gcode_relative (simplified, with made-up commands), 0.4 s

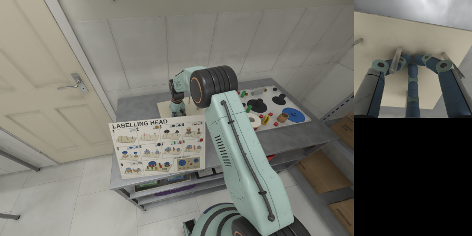R 612 70 885, -1 0 -100, 30 95 0, 7, tips 0 -13 148, 10 5 146, -10 5 147. Base. Head -12 50. Camera 48 192 1565, 63 -14 -76, -21 -98 0

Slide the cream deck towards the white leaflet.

G91 G1 X17.1 Y-6.4 Z14.7 A0.0 B0.0 C0.0 S5.5
M100 (thumb) 0.0 0.8 -1.0
M100 (base) -0.4 0.2 0.0
